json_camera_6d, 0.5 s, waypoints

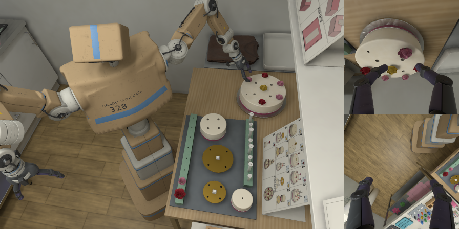R -461 252 916, 11 58 81, 87 -45 21, 126, tips 0 -74 146, 0 74 147. L 459 -233 1554, 59 58 56, 29 -80 53, 62, tips 0 40 146, 0 -39 146. Base. Camera 1322, -11 -58 -81
{"right": {"position": [-0.461, 0.252, 0.916], "rotation": [-0.480, -0.681, 0.552, 0.870, -0.448, 0.205], "gripper": 0.126, "thumb": [0.000, -0.074, 0.146], "index": [0.000, 0.074, 0.147]}, "left": {"position": [0.459, -0.233, 1.554], "rotation": [-0.754, 0.157, 0.638, 0.285, -0.796, 0.534], "gripper": 0.062, "thumb": [0.000, 0.040, 0.146], "index": [0.000, -0.039, 0.146]}, "base": [0.000, 0.000, 0.000]}

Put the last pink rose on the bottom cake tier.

{"right": {"position": [-0.461, 0.253, 0.916], "rotation": [-0.480, -0.681, 0.552, 0.870, -0.449, 0.204], "gripper": 0.126, "thumb": [0.000, -0.074, 0.146], "index": [0.000, 0.074, 0.147]}, "left": {"position": [0.415, -0.085, 1.447], "rotation": [-0.530, -0.160, 0.833, 0.718, -0.608, 0.340], "gripper": 0.063, "thumb": [0.000, 0.040, 0.146], "index": [0.000, -0.039, 0.146]}, "base": [0.000, 0.000, 0.000]}
